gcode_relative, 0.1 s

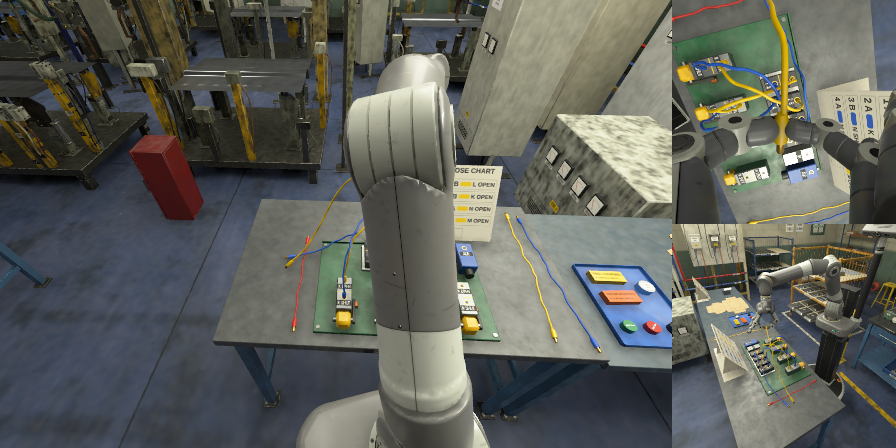R 653 -142 413, 18 15 -97, 84 -54 7, 4, tips 0 -17 157, 30 105 172, 0 11 159, -30 96 176. Base. Head -13 45. Camera 19 138 904, 69 -16 -71, -22 -97 0

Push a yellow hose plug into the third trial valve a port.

G91 G1 X4.4 Y-14.2 Z-16.9 A3.3 B-2.1 C0.8 S0.0
